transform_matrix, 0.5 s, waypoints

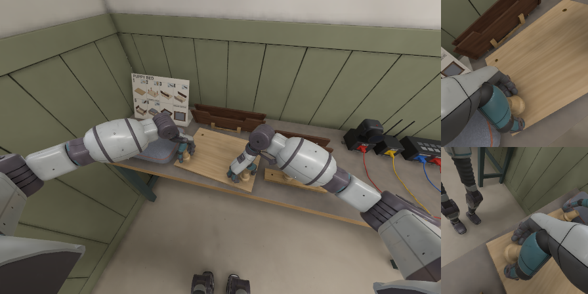R 500 -82 872, 9 -28 -96, -29 91 -29, 65, tips 22 15 153, 33 100 155, 9 100 154. L 598 240 871, -29 9 -95, -90 30 31, 65, tips 21 -15 153, 34 -100 155, 9 -101 155. Base. Head 5 50. Camera 129 7 1526, 64 6 -77, 9 -100 0
right matrix: -0.952 -0.293 0.089 0.500 -0.306 0.910 -0.280 -0.082 0.002 -0.294 -0.956 0.872; gripper: 0.065; thumb: 0.022 0.015 0.153; index: 0.033 0.100 0.155; middle: 0.009 0.100 0.154
left matrix: -0.313 -0.903 -0.294 0.598 -0.950 0.299 0.091 0.240 0.006 0.308 -0.951 0.871; gripper: 0.065; thumb: 0.021 -0.015 0.153; index: 0.034 -0.100 0.155; middle: 0.009 -0.101 0.155
base: 0.000 0.000 0.000
head: 0.086 0.872

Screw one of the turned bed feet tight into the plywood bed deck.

right matrix: -0.921 -0.372 0.113 0.500 -0.389 0.881 -0.270 -0.082 0.001 -0.293 -0.956 0.872; gripper: 0.050; thumb: 0.022 0.024 0.153; index: 0.033 0.092 0.155; middle: 0.009 0.093 0.154
left matrix: 0.669 -0.709 -0.223 0.598 -0.743 -0.642 -0.189 0.241 -0.009 0.293 -0.956 0.870; gripper: 0.050; thumb: 0.021 -0.024 0.153; index: 0.034 -0.092 0.155; middle: 0.009 -0.093 0.155
head: 0.087 0.872
